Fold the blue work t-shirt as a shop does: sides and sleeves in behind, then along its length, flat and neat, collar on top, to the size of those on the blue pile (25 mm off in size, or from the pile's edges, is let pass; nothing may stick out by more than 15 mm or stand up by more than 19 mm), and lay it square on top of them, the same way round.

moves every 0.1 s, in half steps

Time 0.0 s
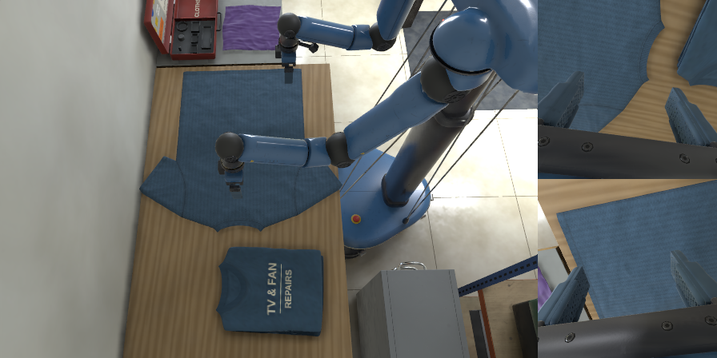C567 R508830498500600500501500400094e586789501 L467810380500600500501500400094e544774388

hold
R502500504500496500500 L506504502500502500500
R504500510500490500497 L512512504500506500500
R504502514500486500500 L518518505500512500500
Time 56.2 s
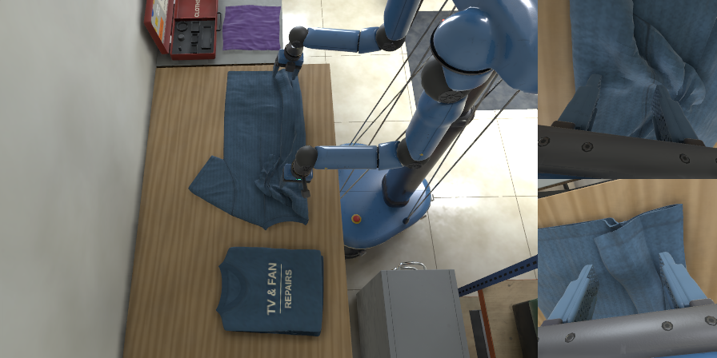C567 R504866519476597500597524501070e594789501 L509866399479598500402479499059e599789393

R506522500 L506522500498500498500
R502516500 L504518500
R502514500 L502514500500500500500
R500510500 L502510500
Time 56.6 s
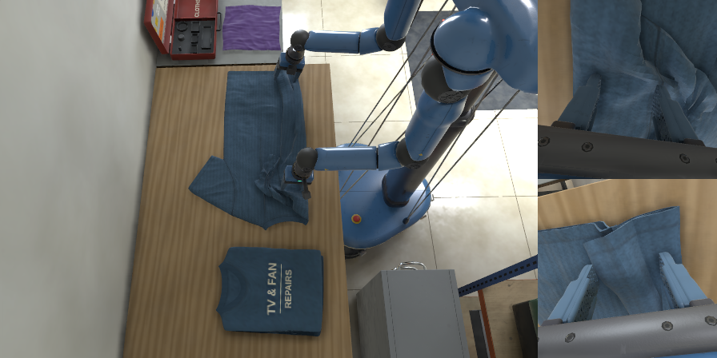C567 R505871519475597499597525501070e594789501 L510871399479598499402479499059e598789393

R502506500 L502506500
R504502500 L504504500
R508502500 L506504500
R512502500 L510504500
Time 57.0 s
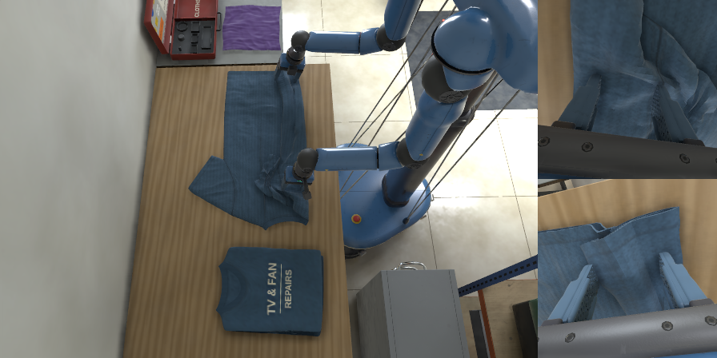C567 R506871519475597500597525501070e594789501 L511871399479598500402479499059e599789393

R514502500 L514504500
R516502500 L518504500
R518500498 L520504501
R522502499 L520504499
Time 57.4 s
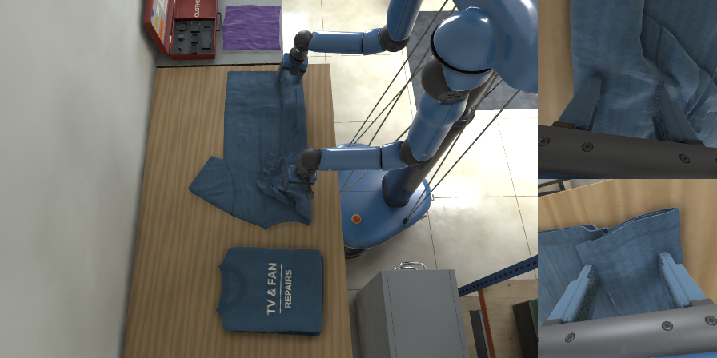C567 R509871519475597500597525501070e597789500 L514871399479598500402479499059e601788393

R522502501 L522504499
R522500501 L524504501
R524502501 L524504501
R524502501 L524504499
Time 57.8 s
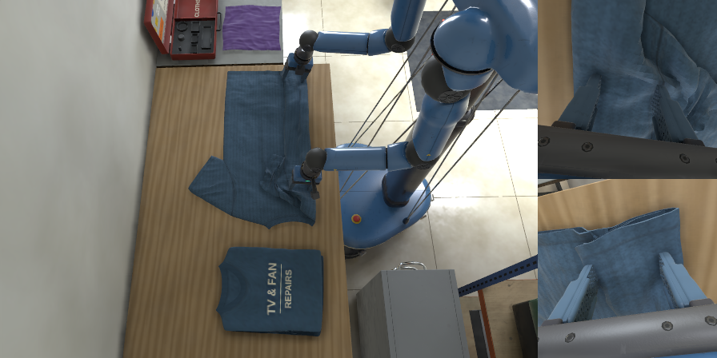C567 R514871519475597499597525501070e601788499 L518871399479598500402479499059e606788393

R524502501 L526504499
R526502499 L526504501
R524502499 L524504501
R524502501 L524504499
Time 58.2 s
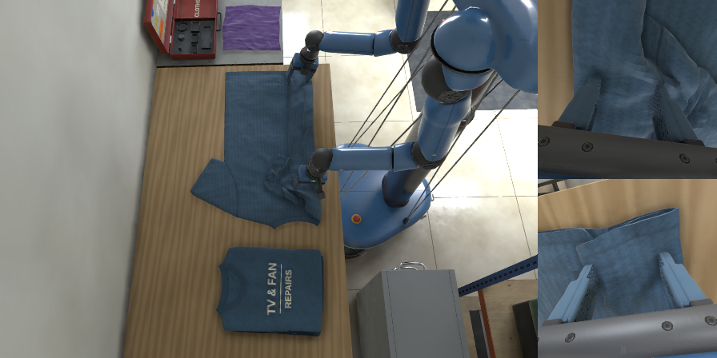C567 R519871519475597500597525501070e606788497 L522871399479598500402479499059e610787392

R524502501 L524504499
R522502501 L524504501
R522502501 L524504501
R520502501 L520504501
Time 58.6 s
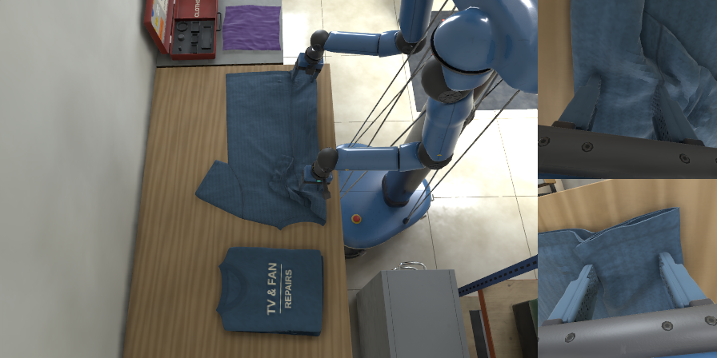C567 R524871519476597500597524501070e610787496 L527871399479598500402479499059e614786391

R518502498 L520504501
R518502498 L518504500
R516502500 L516504498
R512502500 L514504498
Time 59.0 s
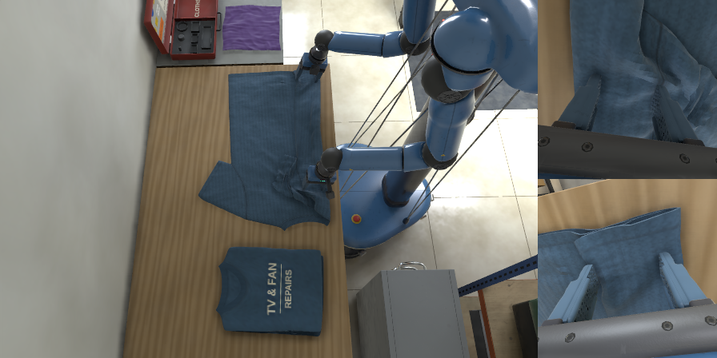C567 R528871519475597500597525501070e612786494 L530871399479598500402479499059e617786391

R508502500 L512504500
R506502500 L508504500
hold
hold
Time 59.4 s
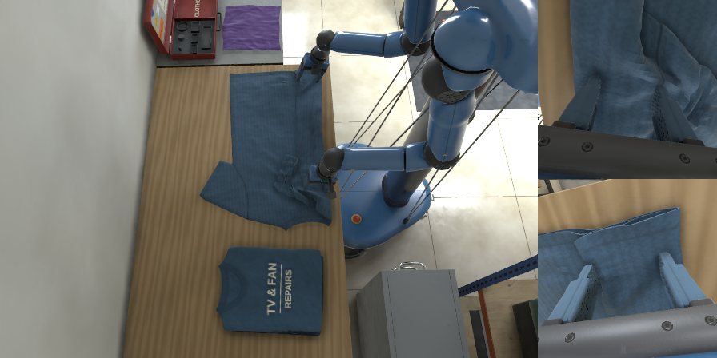C567 R529871519475597500597525501070e613786494 L531871399479598500402479499059e618785391

hold
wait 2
L504494498
L504484498500500498500
L500476500
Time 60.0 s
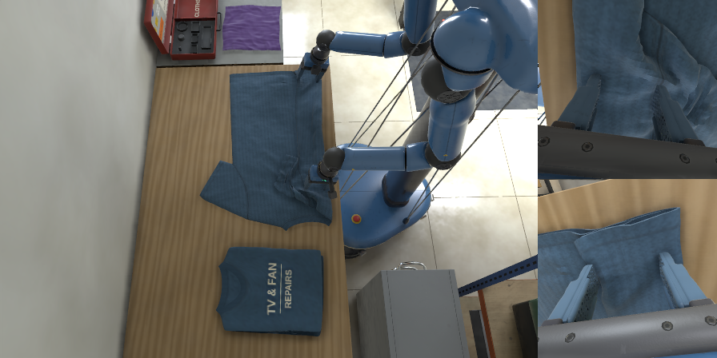C567 R529871519475597500597525501070e613786494 L532870399480598500402480499059e618785391

L496470500500500498500
R500502500 L494472500500500496500
L488476502500500494500
L478478503500500494500
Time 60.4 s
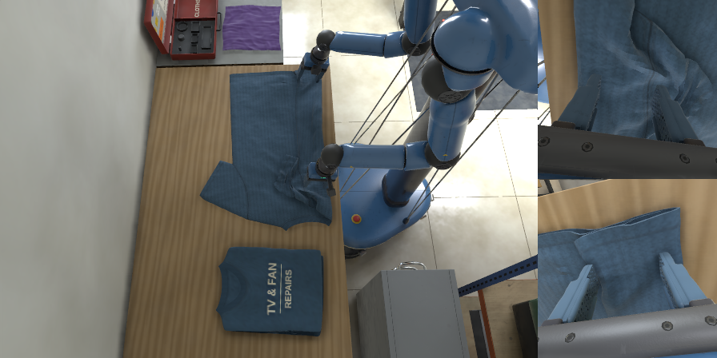C567 R529871519475597500597525501070e613786494 L530864399483598500402483499059e617785391

L468478503500500494497
L458480503500500492500
L452484505500500492500
L448488505500500492500
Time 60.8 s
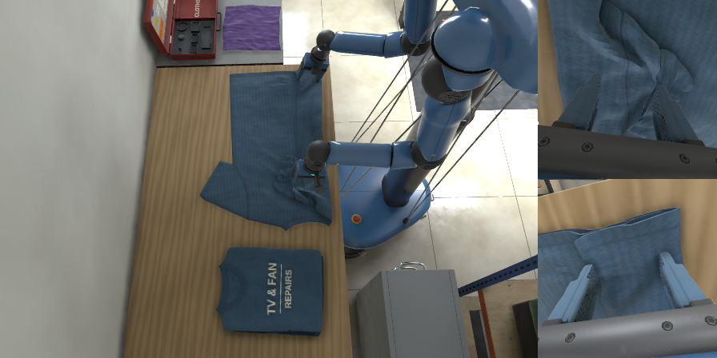C567 R529871519475597500597525501070e613786494 L522860400488599500401488499058e607788392

L450492505500500492500
L454498505500500492500
L458502505500500494500
L460504503500500494500
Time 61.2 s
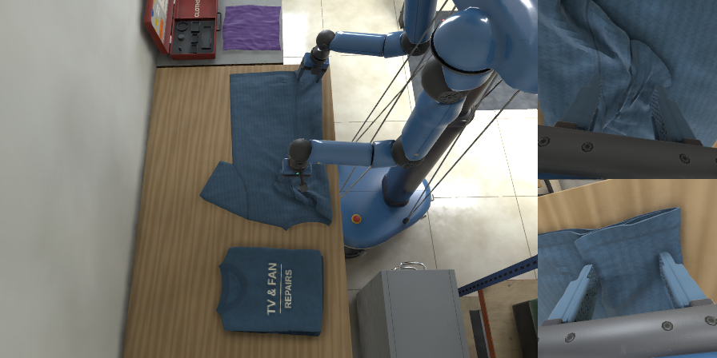C567 R529871519476597500597524501070e613786494 L511859401494600500400494499056e594789394

L460506503
L462508503500500496500
L464510503500500494500
L468510503
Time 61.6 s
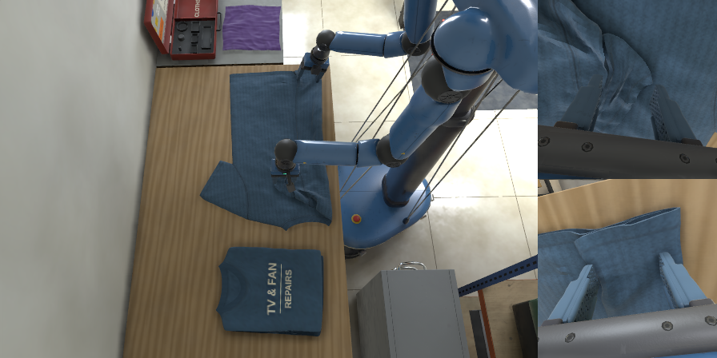C567 R529871519475597500597525501070e613786494 L503861402498600500400498499056e582788395

L472510503500500498500
L476510503500500498500
L480508501500500498500
L490506500
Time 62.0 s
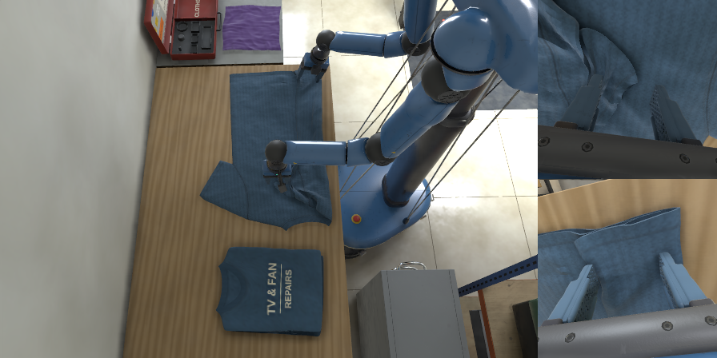C567 R529871519476597500597524501070e613786494 L498863402500600500400500499056e575787395

hold
hold
hold
L498502502500500496497
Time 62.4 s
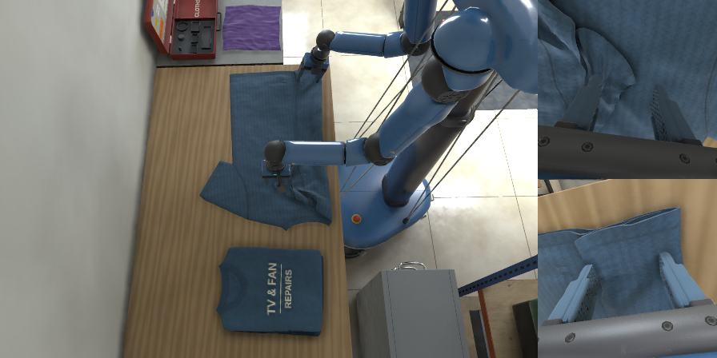C567 R529871519476597500597524501070e613786494 L497864402500600500400500499056e574787395

L494504502500500490500
L492506502498500488500
L492508502498500486500
L492508504500500484495
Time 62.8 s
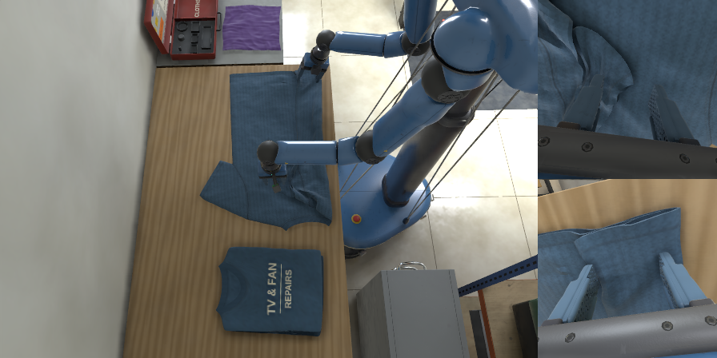C567 R529871519475597500597525501070e613786494 L495865402507600500400507499053e567785396

L492508504500500482495
L494510502500500482500
L496510502500500482500
L498510502500500484500
